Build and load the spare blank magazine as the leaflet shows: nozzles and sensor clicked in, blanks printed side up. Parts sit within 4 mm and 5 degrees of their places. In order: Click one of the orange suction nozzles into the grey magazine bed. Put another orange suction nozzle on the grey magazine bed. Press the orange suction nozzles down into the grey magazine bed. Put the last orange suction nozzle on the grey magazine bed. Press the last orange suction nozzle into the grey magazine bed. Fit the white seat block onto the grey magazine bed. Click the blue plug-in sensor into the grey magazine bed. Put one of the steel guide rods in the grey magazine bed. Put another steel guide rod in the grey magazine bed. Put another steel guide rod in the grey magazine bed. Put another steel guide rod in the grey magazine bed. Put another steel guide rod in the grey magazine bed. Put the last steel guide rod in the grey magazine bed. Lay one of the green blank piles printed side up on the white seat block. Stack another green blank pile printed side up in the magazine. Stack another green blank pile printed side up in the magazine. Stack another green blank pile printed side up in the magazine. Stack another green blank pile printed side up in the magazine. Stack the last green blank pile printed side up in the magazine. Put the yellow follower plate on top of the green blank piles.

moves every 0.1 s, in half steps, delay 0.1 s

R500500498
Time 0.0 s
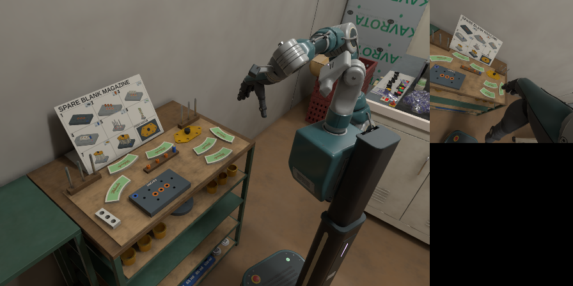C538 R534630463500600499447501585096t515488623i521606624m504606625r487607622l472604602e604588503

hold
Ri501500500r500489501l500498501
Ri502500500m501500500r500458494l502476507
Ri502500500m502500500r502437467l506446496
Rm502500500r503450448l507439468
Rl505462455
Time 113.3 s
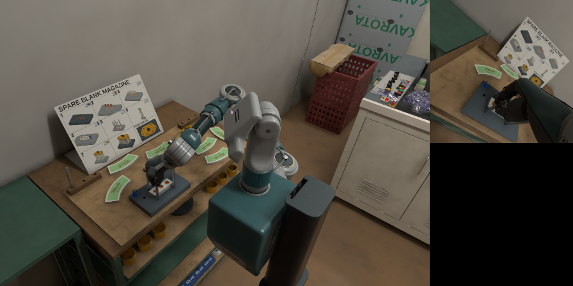C538 R457705450500600500423500564000t515542624i525556625m506555625r490542558l478542552e521649504

hold
R501498496
Rt501506498i498496499m500498499l501499500
R501498496t500499499i499500500m500501500r500499502l500500501
Rt500493500i500504500m500505501r500498507l501497504
Rt500491500i500505499m501506500r500499505l501498506
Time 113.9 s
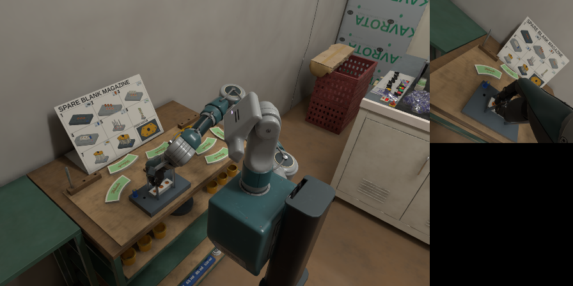C538 R457705449500600500423500564000t515541624i524556626m506556625r490542558l478541552e521649504

R500484498t500491500i499505499m501506500l500499505
R501462496t500495500m500503500r500500502
R486440499500498502500t500496500i500504500m500503500r500500502l500500502
R461424501500496500500t500497500r500500502
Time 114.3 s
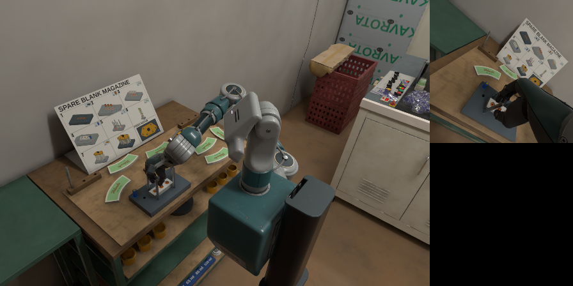C538 R457701450500600500423500564015t515532624i523562625m506562625r490540563l478539558e521647503

R426426508500492500500m500502500r500500502
R395446511500490500500e463480475
R374470514500488500500e447492470
R367482515502488500500e438502465
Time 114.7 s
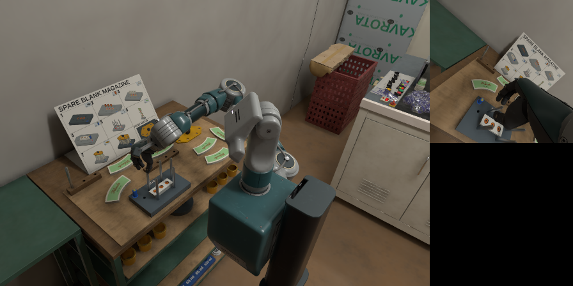C538 R443688451500600500420500560020t515529624i524564625m506564625r490540566l479539560e517641500

R367490517502488502500e433510460
R367496517500488502500e432514456
R365502517500488502500e428516447
R365504515502488502500
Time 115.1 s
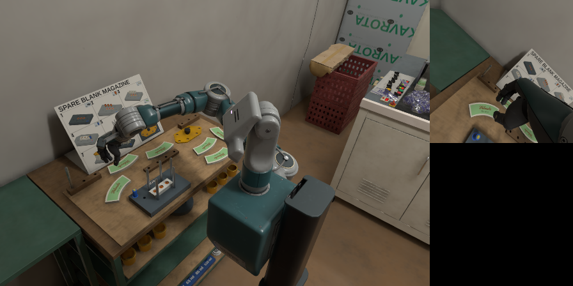C538 R415685455501600500415501553020t515529624i524565625m506565625r490540566l479539560e504642491

R370510514502488502500
R376516515502488502500
R390522514502490502500
R409526510502492502500
